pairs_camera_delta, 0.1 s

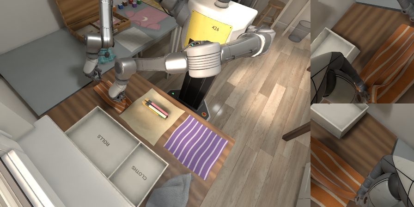R -338 -152 935, 14 34 93, -62 76 -18, 0, tips 18 45 133, 18 58 135, 7 48 68, -12 47 60. L -188 -33 866, 22 39 89, 82 -57 5, 0, tips 18 -44 133, 18 -59 134, 7 -48 68, -11 -46 60. Base. Camera 774, 6 -56 -83

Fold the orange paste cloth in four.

R: position x=+0 y=+0 z=+2 rotation rx=+0.3 ry=+0.2 rz=+0.0 thumb thumb_x=+1 thumb_y=+18 thumb_z=-8 index index_x=+4 index_y=-19 index_z=-9 middle middle_x=+0 middle_y=+0 middle_z=+0 ring ring_x=+0 ring_y=+0 ring_z=+0 | L: position x=+3 y=+0 z=+5 rotation rx=+0.3 ry=+0.6 rz=-1.0 grip=+1 thumb thumb_x=+2 thumb_y=-16 thumb_z=-7 index index_x=+3 index_y=+16 index_z=-7 middle middle_x=+0 middle_y=+0 middle_z=+0 ring ring_x=+0 ring_y=+1 ring_z=+1 | base forward=+0 left=+0 turn_left=+0.0
